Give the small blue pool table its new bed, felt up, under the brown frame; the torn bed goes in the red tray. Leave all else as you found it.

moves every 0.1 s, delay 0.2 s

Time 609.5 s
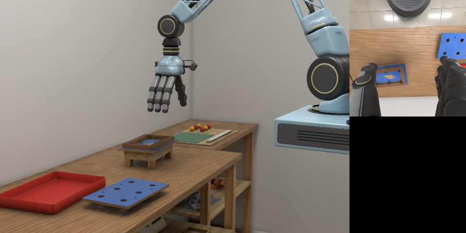C509 R497558692500600500448500414152t500408676i530590678m500590678r470590678e583417661

hold
Rt500498499i500503499m500503499r500503499
Rt500490494i500510495m500510495r500510495
Rt500481487i500520488m500520488r500520488
Rt500475482i500521487m500521487r500521487
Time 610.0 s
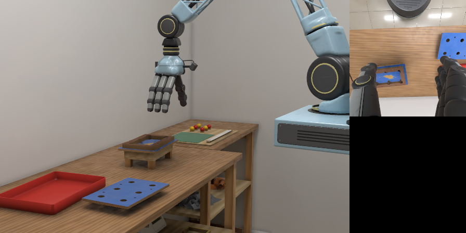C509 R497558692500600500448500414152t500407676i530591678m500591678r470591678e583417661

Rt500479484i500520486m500520486r500520486
Rt500487489i500512491m500512491r500512491
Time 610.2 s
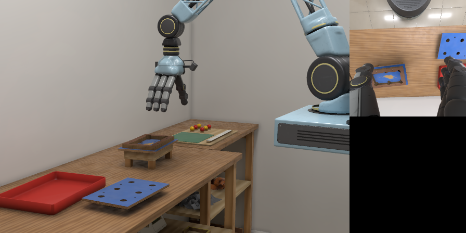C509 R497558692500600500448500414152t500397669i530603671m500603671r470603671e583417661

hold
hold
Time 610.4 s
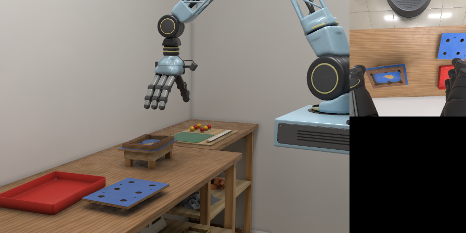C509 R497558692500600500448500414152t500384660i530615663m500615663r470615663e583417661

R500500501500501500500t500501501
R499502506500504500500t500505505i500496502m500496502r500496502
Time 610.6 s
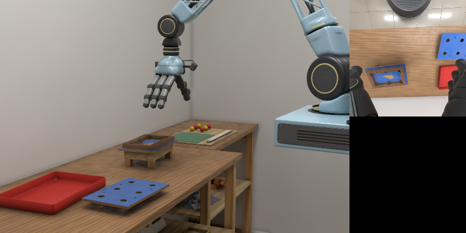C509 R497558692500600500448500414152t500381657i530618660m500618660r470618660e583417661

R497505512500508500500t500509508i500492505m500492505r500492505
R493508521500514500500t500511509i500489507m500489507r500489507
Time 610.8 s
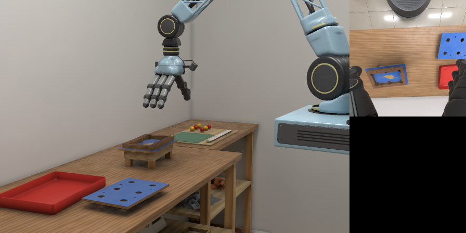C509 R497558692500600500447500415152t500381657i530618660m500618660r470618660e583417661

R490511529500521500500t500512509i500488508m500488508r500488508
R488516536500526500500t500512509
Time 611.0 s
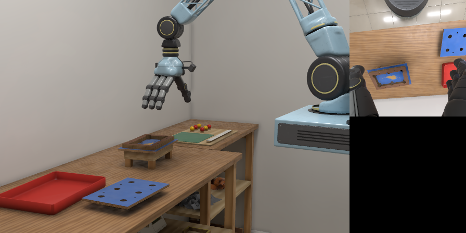C509 R496559695500600500441500419152t500386661i530613663m500613663r470613663e582418663

R485518540500529500500t500512508i500491506m500491506r500491506
R483520541500530501500t500512508i500490507m500490507r500490507
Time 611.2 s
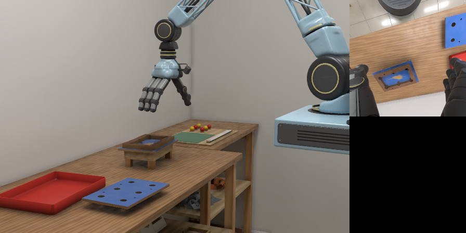C509 R494562702500600500427500431152t500392666i530606668m500606668r470606668e579421666

R482521539501530501500t500512506i500489507m500489507r500489507
R482523538501530501500t500512504i500488506m500488506r500488506
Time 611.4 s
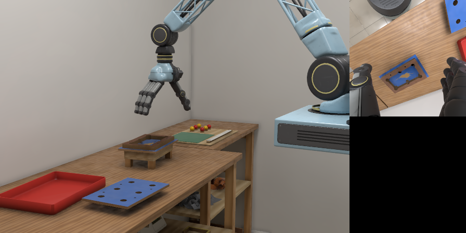C509 R491566712500600499414500450152t500399671i530602671m500602671r470602671e574425670

R481524537501530501500t500511502i500488503m500488503r500488503
R481526536501530500500t500505501i500490502m500490502r500490502
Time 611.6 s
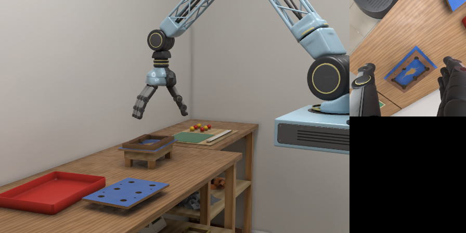C509 R487571720500600500404500471152t500405675i530595676m500595676r470595676e568430674

R481526533501529501500t500497500
R482525527501525501500t500494500
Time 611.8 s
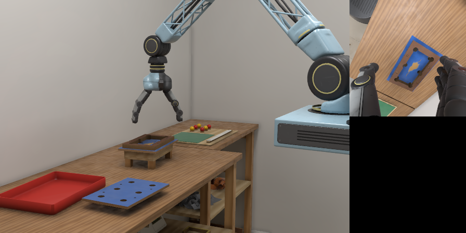C509 R483576728500600500400500494151t500413676i530587678m500587678r470587678e562436678

R486521521501521501500t500499500
R490516514501515501500t500505500
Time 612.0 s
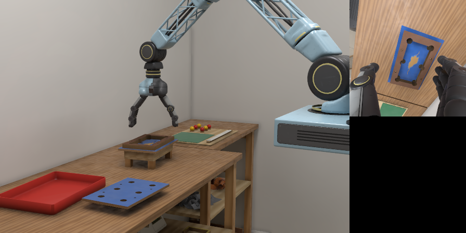C509 R479582735500600500401500515151t500410676i530584678m500584678r470584678e556442681

R494510508501509501500t500505500
R498504505501504501500t500504500
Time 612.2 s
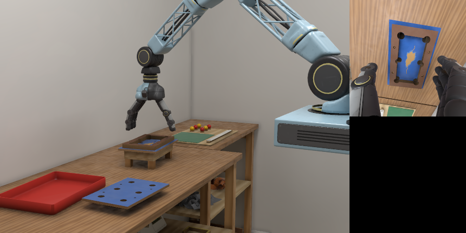C509 R476587739499600500404500529152t500409676i530584678m500584678r470584678e551448683

R499501501t500503502i500497501m500497501r500497501
R499500500500500500500t500500499i500499500m500499500r500499500
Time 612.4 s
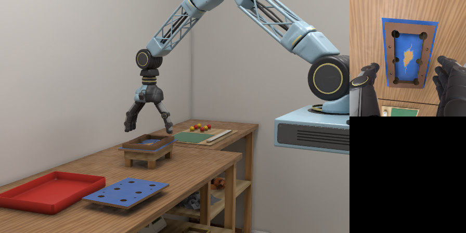C509 R475588741499600500406499535148t500413676i530584678m500584678r470584678e549450684

Rt500502500i500499500m500499500r500499500
Rt500507502i500497501m500497501r500497501
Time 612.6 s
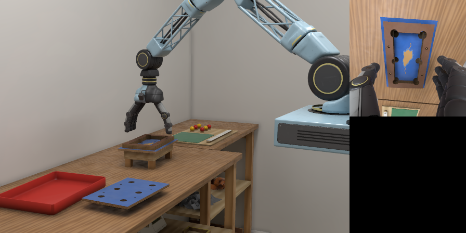C509 R475588741499600501406499535145t500414677i530583679m500583679r470583679e549450684

R500500499t500500499i500501499m500501499r500501499
R500504500
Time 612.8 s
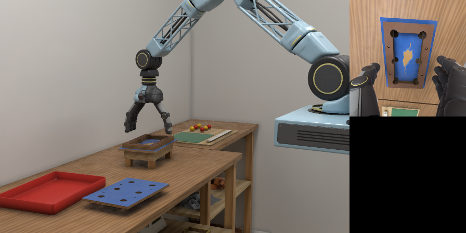C509 R475589741499600500406499535144t500415677i530582679m500582679r470582679e549451684

R500509501i500502499m500502499r500502499
R500515502500501500500
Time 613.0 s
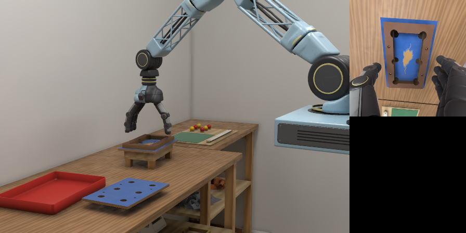C509 R475589741499600500406499535141t500417677i530582679m500582679r470582679e549451684

R500518501
R500517500t500499500
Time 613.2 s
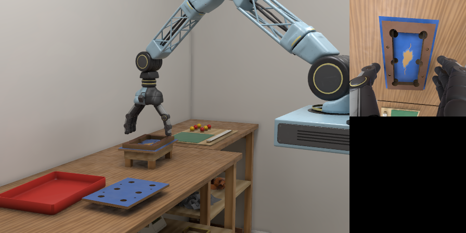C509 R475591741499600500406499535145t500415676i530583678m500583678r470583678e548452684

R500514500
R500510500
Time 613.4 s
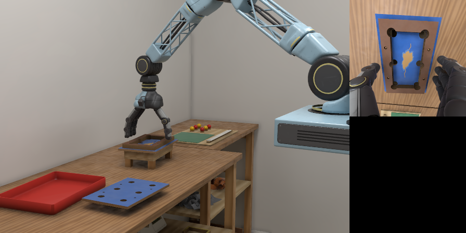C509 R475596741499600500407499536145t500415676i530583678m500583678r470583678e547454685

R500507499t500503500i500498500m500498500r500498500
R500504499t500507500i500494500m500494500r500494500
